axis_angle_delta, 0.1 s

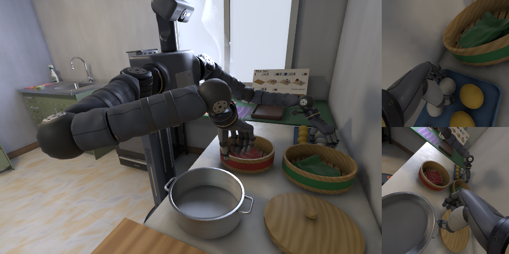R 416 -220 221, 0 0 -100, 8 100 0, 35, tips 15 22 124, 21 72 125, 4 72 125, -12 73 122, -28 74 109. L 641 313 24, 6 -4 -100, -85 52 -7, 56, tips 15 -11 124, 21 -81 125, 4 -82 125, -13 -83 122, -27 -86 110. Base. Camera 609 -677 521, -54 75 -39, 83 55 -8

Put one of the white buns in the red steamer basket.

right gripper: 3.5; thumb: 0.0 0.0 0.0; index: 0.0 0.0 0.0; middle: 0.0 0.0 0.0; ring: 0.0 -0.1 0.0; little: 0.0 -0.1 0.0
left position: 0.0 0.0 0.0; gripper: 4.8; thumb: 0.0 -0.4 0.0; index: 0.0 0.5 0.0; middle: 0.0 0.5 0.0; ring: 0.0 0.5 0.0; little: 0.0 0.3 0.0
base: 0.0 0.0 0.0
